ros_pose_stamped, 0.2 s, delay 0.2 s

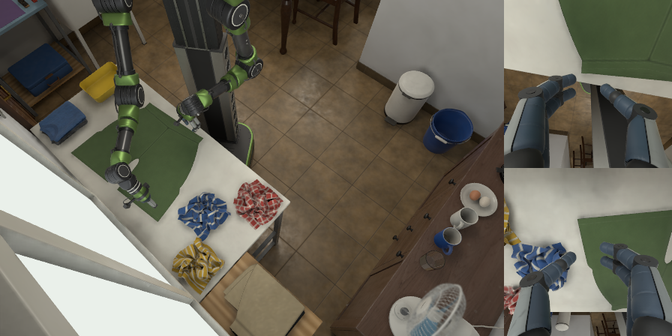R 681 -63 408, -1 0 -100, -44 -90 0, 35, tips 0 -26 146, 12 25 146, -12 25 146. L 266 19 407, 0 1 -100, -44 -90 -1, 35, tips 0 27 145, 12 -25 147, -12 -25 147. Base. Camera 1081 519 1827, -41 -10 -91, -18 98 -3
right_pose: {position: {x: 0.6814, y: -0.0628, z: 0.4079}, orientation: {x: 0.974, y: -0.225, z: -0.003, w: 0.001}}
right_gripper: {position: 0.0346}
right_thumb: {thumb_x: 0.0000, thumb_y: -0.0263, thumb_z: 0.1457}
right_index: {index_x: 0.0115, index_y: 0.0254, index_z: 0.1464}
right_middle: {middle_x: -0.0115, middle_y: 0.0254, middle_z: 0.1464}
left_pose: {position: {x: 0.2658, y: 0.0194, z: 0.4067}, orientation: {x: -0.975, y: 0.223, z: 0.000, w: 0.003}}
left_gripper: {position: 0.0352}
left_thumb: {thumb_x: 0.0000, thumb_y: 0.0269, thumb_z: 0.1455}
left_index: {index_x: 0.0115, index_y: -0.0254, index_z: 0.1467}
left_middle: {middle_x: -0.0115, middle_y: -0.0254, middle_z: 0.1467}
base: {forward: 0.0000, left: 0.0000, turn_left: 0.000}

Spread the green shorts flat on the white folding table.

right_pose: {position: {x: 0.6818, y: -0.0633, z: 0.3636}, orientation: {x: 0.974, y: -0.225, z: -0.002, w: 0.000}}
right_gripper: {position: 0.0343}
right_thumb: {thumb_x: 0.0000, thumb_y: -0.0266, thumb_z: 0.1458}
right_index: {index_x: 0.0115, index_y: 0.0251, index_z: 0.1465}
right_middle: {middle_x: -0.0115, middle_y: 0.0251, middle_z: 0.1465}
left_pose: {position: {x: 0.2656, y: 0.0187, z: 0.3622}, orientation: {x: -0.975, y: 0.224, z: -0.001, w: 0.003}}
left_gripper: {position: 0.0353}
left_thumb: {thumb_x: 0.0000, thumb_y: 0.0268, thumb_z: 0.1450}
left_index: {index_x: 0.0115, index_y: -0.0256, index_z: 0.1471}
left_middle: {middle_x: -0.0115, middle_y: -0.0256, middle_z: 0.1471}
base: {forward: 0.0001, left: -0.0001, turn_left: 0.000}
